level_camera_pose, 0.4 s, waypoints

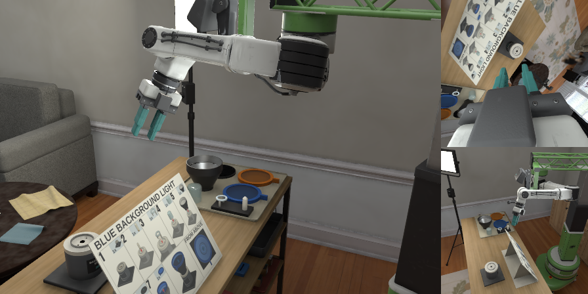R -186 345 991, -41 91 -8, -82 -41 -41, 32. Base. Camera 1608, 0 36 93, 100 -1 0
R453586498459591492418459459032 B500500500

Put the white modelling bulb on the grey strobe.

R444611520453588508427467440032
